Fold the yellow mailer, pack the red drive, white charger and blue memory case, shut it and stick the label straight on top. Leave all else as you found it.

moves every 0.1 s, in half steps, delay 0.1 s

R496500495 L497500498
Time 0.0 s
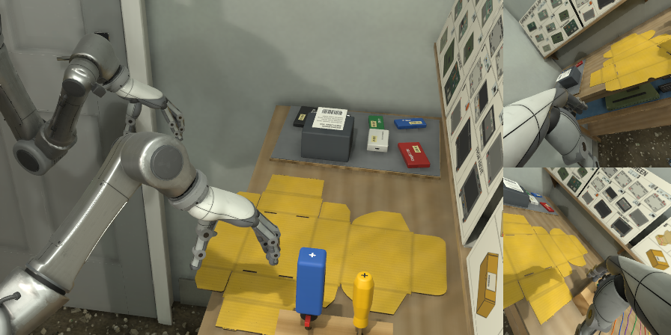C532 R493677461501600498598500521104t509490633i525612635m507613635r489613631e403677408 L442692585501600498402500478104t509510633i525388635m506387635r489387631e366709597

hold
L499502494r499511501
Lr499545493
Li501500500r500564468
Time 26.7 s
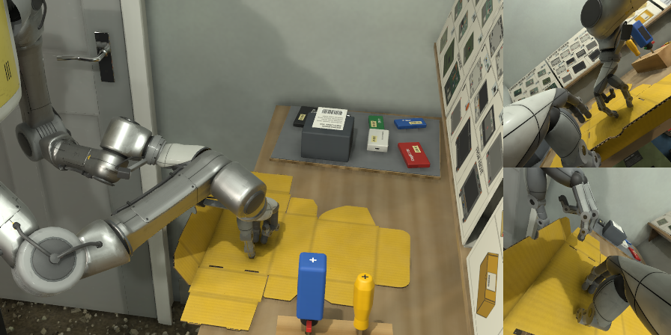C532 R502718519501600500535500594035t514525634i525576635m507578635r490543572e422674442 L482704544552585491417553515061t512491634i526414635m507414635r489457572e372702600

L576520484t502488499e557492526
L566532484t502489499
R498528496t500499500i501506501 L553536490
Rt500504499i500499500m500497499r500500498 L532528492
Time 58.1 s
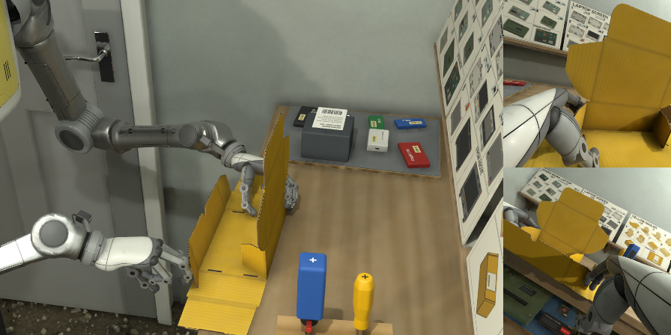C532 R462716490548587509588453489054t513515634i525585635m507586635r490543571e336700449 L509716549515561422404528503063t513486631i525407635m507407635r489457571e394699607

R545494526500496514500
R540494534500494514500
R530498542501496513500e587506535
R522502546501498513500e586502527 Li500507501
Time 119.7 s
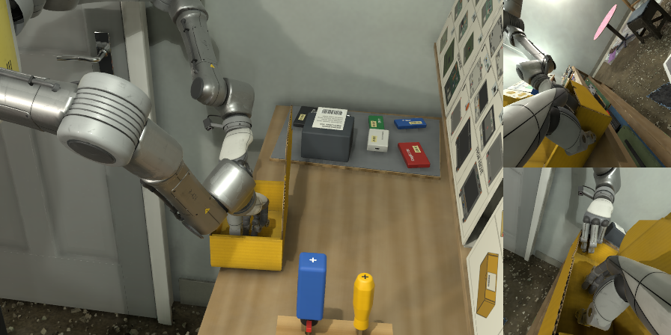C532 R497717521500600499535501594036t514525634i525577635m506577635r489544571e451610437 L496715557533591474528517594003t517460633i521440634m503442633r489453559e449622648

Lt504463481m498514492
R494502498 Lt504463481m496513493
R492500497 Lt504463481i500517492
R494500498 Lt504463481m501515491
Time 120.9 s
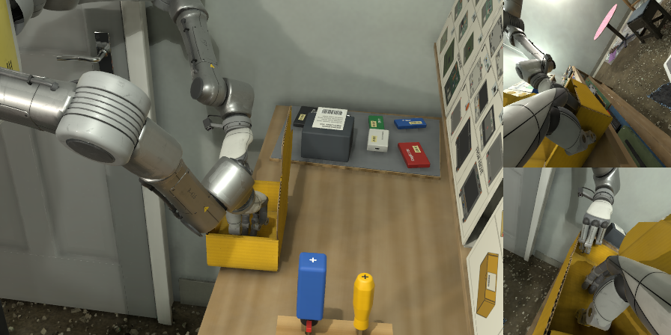C532 R497715521501600499536501593036t514525634i525577635m506577635r489544571e454609436 L496714557534590474528517594003t517460633i525440634m508441634r489453560e452622648

Lt504463481m499516491 B539513499
Lt504463481m502517490 B546516499
L494512491501500503500t504463481m504517489 B550518499
Lt505462480i497516493m503514492 B552518498
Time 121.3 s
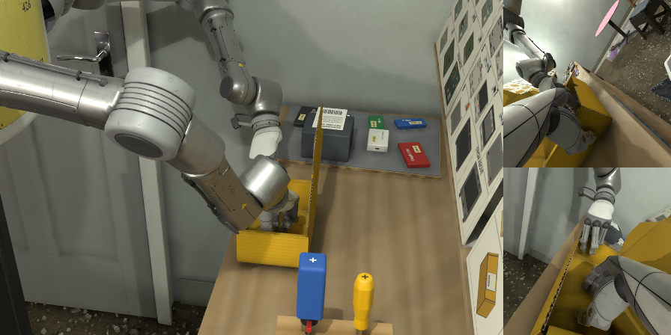C532 R516717524499600498536502593036t514524634i525577635m506577635r489544571e470610440 L516715560533590473528517594003t517461633i525441634m503442633r489453560e468622650

R459484489501500496500 L459492489506494502500t505462481e458548530 B497499499
L469492489507492500500t505463480e458558527
R497506501 L508498498508492498500t504464481m498518490e465542523
L531506497t505465481
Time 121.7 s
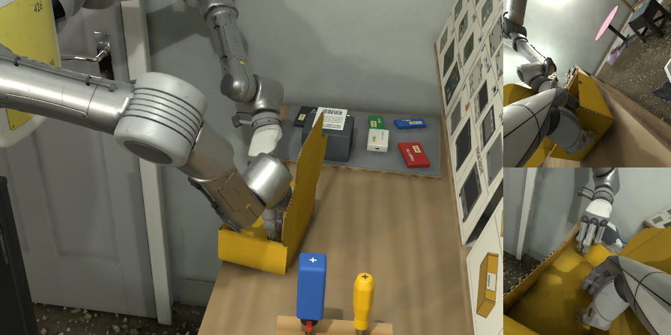C532 R513714523502600499536500593036t514524634i525577635m506577635r489544571e469609436 L511712558533590472530519594003t517459633i527440634m508439635r489453561e466622652

Lt505465481m498519488
L498498484504494501500t505465481m501519489
Lt505464481
L494494491t505464481
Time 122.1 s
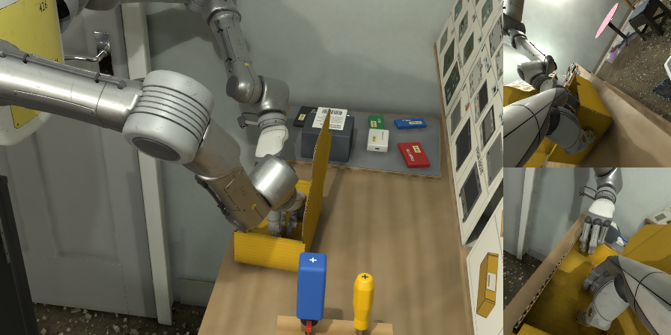C532 R516716524500600498535501593036t514524634i525577635m506577635r489544571e469609437 L515714559533590472529518594003t517459633i527440634m504440634r489454560e466624652

L502496494t505465481
Lt505465481
R498500499500500500500 L500500493t505465481i495517492e463542523
Lt505465482
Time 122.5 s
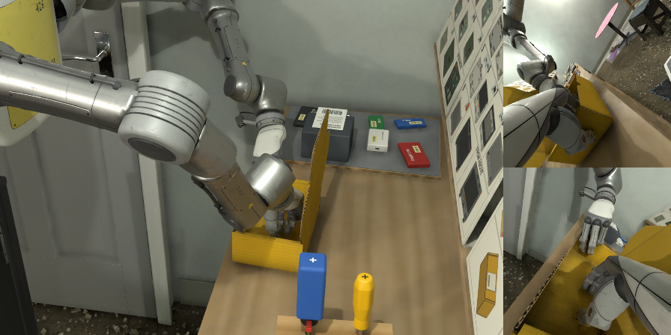C532 R515716524500600499535501593036t514524634i525577635m506577635r489544571e469609437 L515714559533590473529518594003t517459633i527440635m504439634r489453560e466624652

Lt505465482
L500496493506496499500t505465482
Lt505465482
L504498493t504471486i495514493m501515491
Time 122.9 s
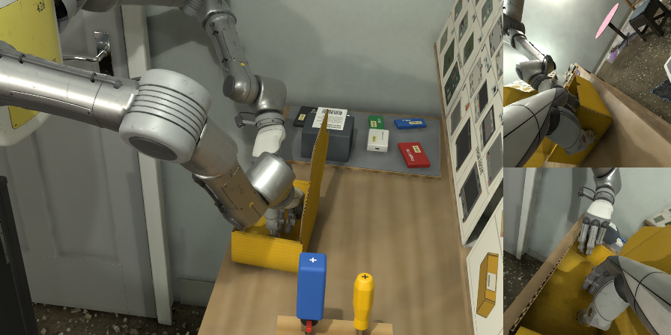C532 R515715524501600498535501593036t514524634i525577635m506577635r489544571e469608437 L514714559533590473529518594003t517459633i527440634m504439634r489454560e463627653

L503500495t503475490i495512495m501513493
Lt503476490i496512495
Lt503476490
Lt503475489
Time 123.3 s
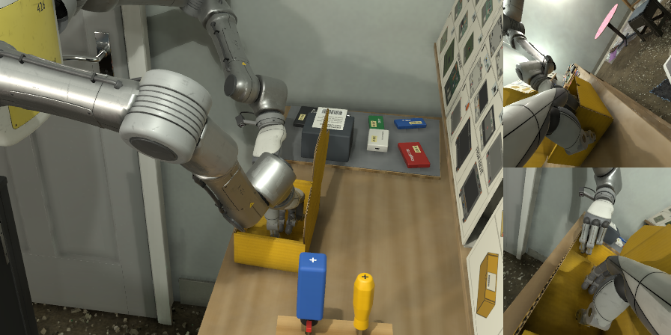C532 R515715524501600498535501593036t514524634i525577635m506577635r489544571e469608437 L514713559533590473530518594004t517459633i524439635m505439635r489454560e464627653

Lt503475489
Lt503476489
R495504497 Lt503476489
Lt503476489
R493504500 L501500496t503476489 B501499500
R490504500 L498500499t503476489 B502498500
R488504504 L494498501t503476490 B504497500
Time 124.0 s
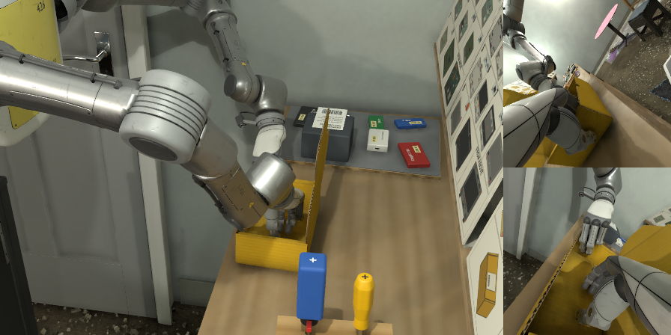C532 R515715524501600498536501593036t514524634i525577635m506577635r489544571e469608437 L514713559533590473530518594004t517459633i525439635m505439635r489454560e464627653

R487504505 L493498503t503476490m500514492 B505497500
R486504510 L492500504t503476490 B506496500
R485504512 L493500507t503476490 B507494500
R481502514 L489498509t503476490 B508493500
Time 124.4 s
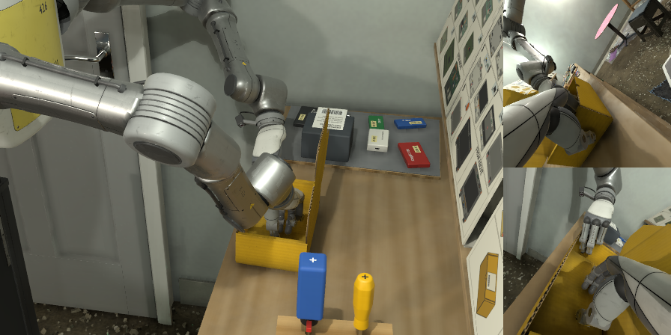C532 R515716524501600498536501593036t514524634i525577635m506577635r489544571e471609436 L514714559533590473530518594004t517459633i525439635m505439634r489454560e464627653

R478502514 L488498511t502476490 B509493500
R477502516 L485498512t502476490 B509492500
R475504519 L484500516507494497500t502476490 B510491500
R474504521 L485500519t502476490 B511491500
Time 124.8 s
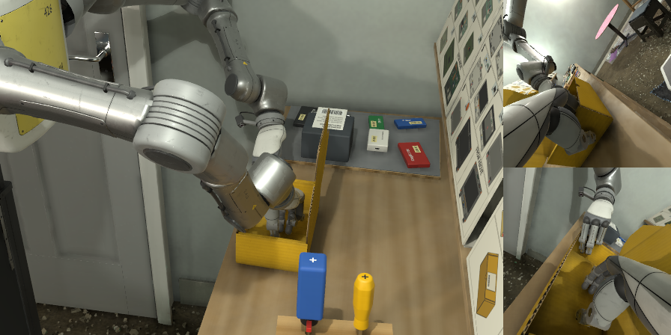C532 R515715524501600499536501593036t514524634i525577635m506577635r489544571e474609433 L514713559532591472529518594004t517460633i525439635m505440634r489454560e463625653

R473502523 L483500518t502476490 B512491499
R473502523 L482500519507496497500t502476490 B513490499
R470502523 L480500523t502476490 B513489500
R468502529 L479500527t502476490 B513487498
